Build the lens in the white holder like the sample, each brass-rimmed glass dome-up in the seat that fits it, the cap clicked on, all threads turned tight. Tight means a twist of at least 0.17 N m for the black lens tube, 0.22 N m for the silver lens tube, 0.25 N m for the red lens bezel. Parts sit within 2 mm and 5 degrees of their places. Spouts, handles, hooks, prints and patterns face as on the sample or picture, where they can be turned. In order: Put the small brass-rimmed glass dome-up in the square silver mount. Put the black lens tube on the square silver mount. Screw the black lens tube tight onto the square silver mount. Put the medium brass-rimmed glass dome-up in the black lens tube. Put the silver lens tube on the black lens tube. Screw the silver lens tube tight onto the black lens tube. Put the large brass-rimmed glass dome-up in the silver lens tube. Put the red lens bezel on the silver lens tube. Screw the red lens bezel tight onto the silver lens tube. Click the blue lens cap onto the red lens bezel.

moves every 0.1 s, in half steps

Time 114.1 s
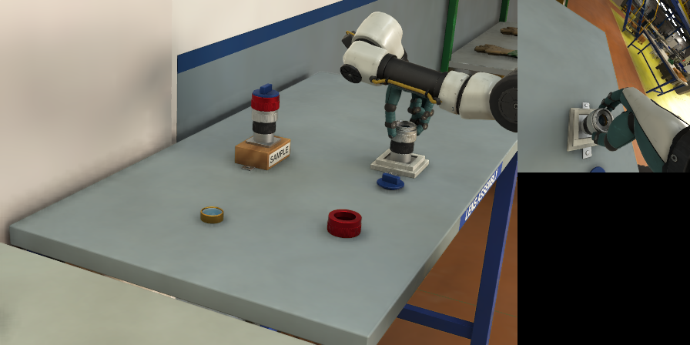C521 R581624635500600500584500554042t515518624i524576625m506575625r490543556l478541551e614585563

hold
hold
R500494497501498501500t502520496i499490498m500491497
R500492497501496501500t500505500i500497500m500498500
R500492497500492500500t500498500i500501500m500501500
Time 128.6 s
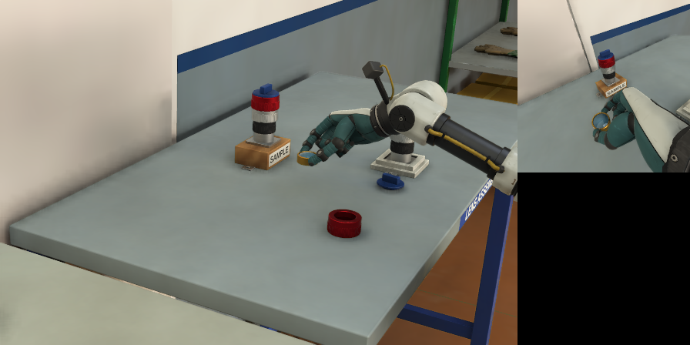C521 R533625597429567480473500596020t516523624i515571625m506545563r490543556l478542551e634613532

R552478534500514500500
R572470550501520501500
R589464563501528501500
R597462569500536500500
R601460570501540499500
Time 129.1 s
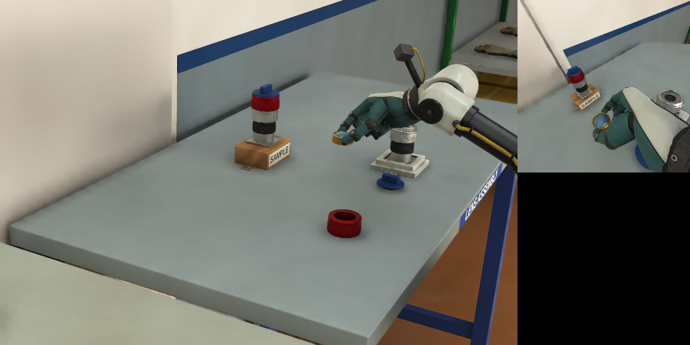C521 R549620609426567493490500600020t516523624i515571625m506545563r490543556l478542551e647616539

R600460572501540499500
R598462570500538500500
R598464570500536500500
R586476562500530500500
R570494550500522500500
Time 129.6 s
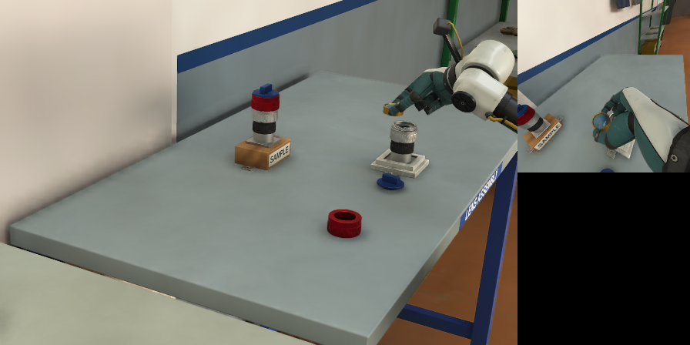C521 R576611631428567519526500597020t516523624i515571625m506545563r490543556l478542551e664613554

R541512528
R517522509501504499500
R501520499
R497510497
hold
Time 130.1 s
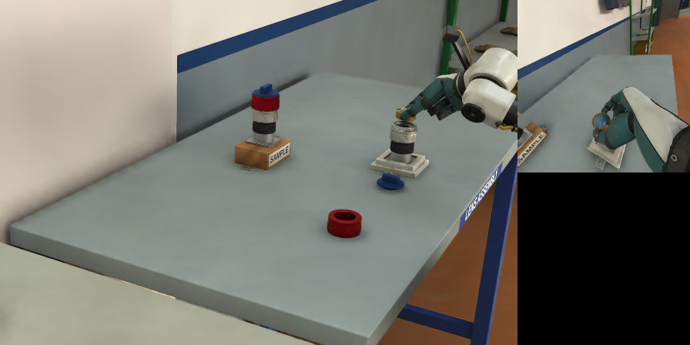C521 R582615635429567523531500595020t516523624i515571625m506545563r490543556l478542551e669612556

hold
hold
R499498499
R499502499
R499506499
R500510497
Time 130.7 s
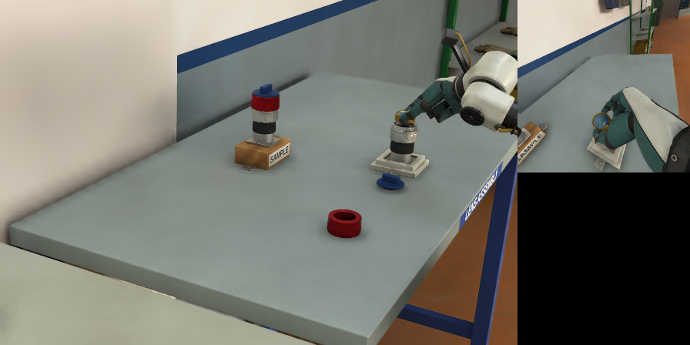C521 R582617635429567523531500595020t516523624i515571625m506545563r490543556l478542551e669612555

R500510497
R500508497
R500506497
R500504497
hold
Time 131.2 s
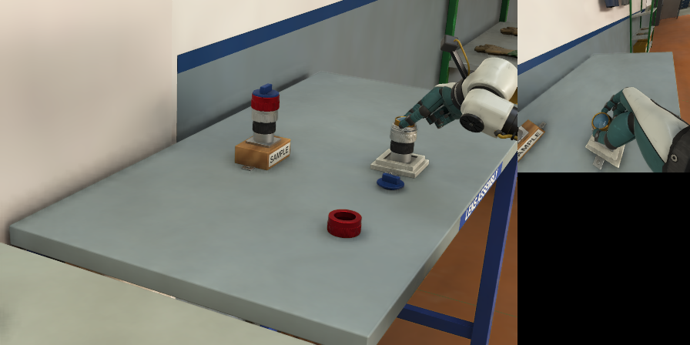C521 R582619635429567523531500595020t516523624i515571625m506545563r490543556l478542551e670613554

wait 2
Rt501507499i501493499
Rt499500500i500499500
Rt500498500i500502500
Rt500496500i500504500
Rt500494500i500506500m500499503r500499502l500499501
Ri500506500m500499506r500496503l500500503
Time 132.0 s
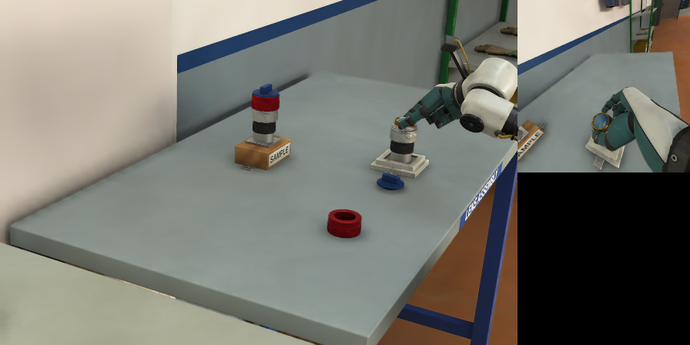C521 R582619635429567523531500595026t515518624i515576625m506544563r490543556l478541551e670613554

Ri500503500m500500506r500499505l500499503
Rm500500506r500499504l501497504
R499492499t500499500m500500506l501498504
R500484497r500500502l501499503
R499468496499494499500r500500502
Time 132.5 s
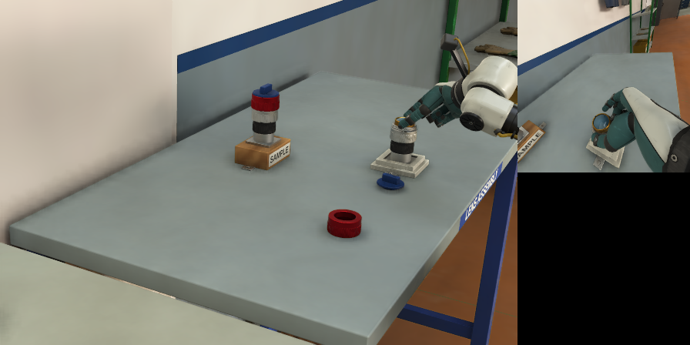C521 R582618635429567523531500595031t515515624i515579625m506544573r490540562l479539557e670613554

R496450493499486496500r500500502l500500502
R491446484498472491500r500500502
R485454471498456486500r500500502
R478466461498446483500r500500502
R475474455501444483500
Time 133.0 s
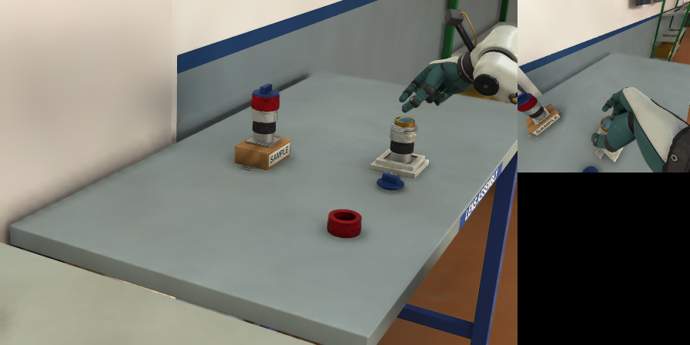C521 R579608629432574502502500600031t515515624i515579625m506544574r490540565l478539559e674607564

R477480456501454486500
R483486467500470492500
R488490478502484496500
hold
R499496496500498500500
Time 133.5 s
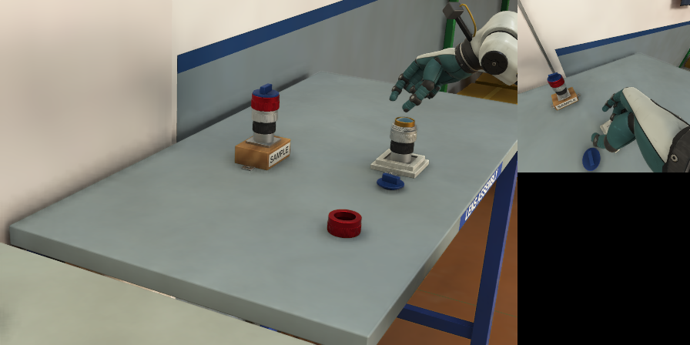C521 R575605621440579486477499597031t515515624i515579625m506544574r490540566l478539559e674604568

hold
hold
Ri500501500
Rt500497501i501505501m500500505
Rt500489502i503513502m499505523
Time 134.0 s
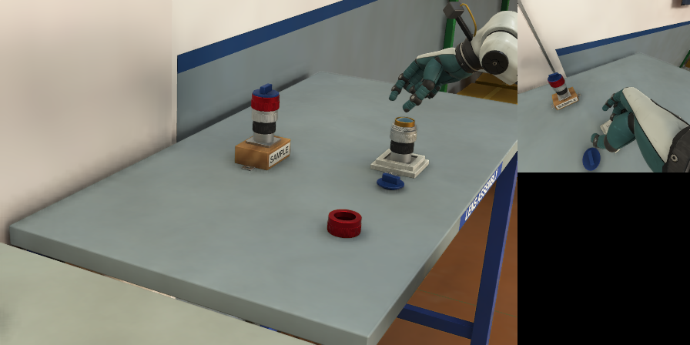C521 R575605622439578486477499597035t515513625i516582626m506543578r490540566l478539559e674604568

Rt500480500i505519500m498528543
Rt500478498i506517499m498554543
Ri506513497m499550524
Rm503534505
Rt500498499m502515499
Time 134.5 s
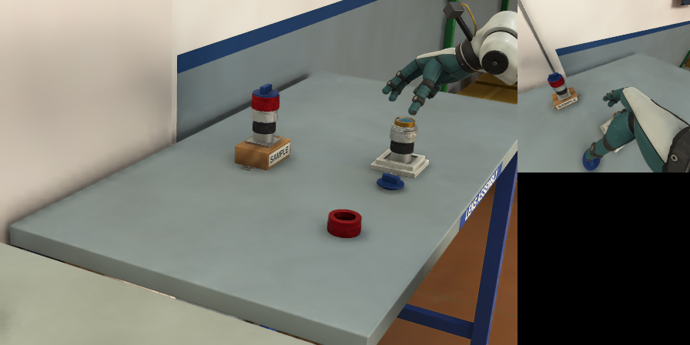C521 R575605622439578486477500597096t515489623i524605624m505602625r490540566l478539559e674604568

Rm502507500
hold
R496498493499498499500t500515501i500484501m500487500
R490502482500490497500t500517502i500483502m500488500
R479508462502476493500t500508501i500492501m500489500
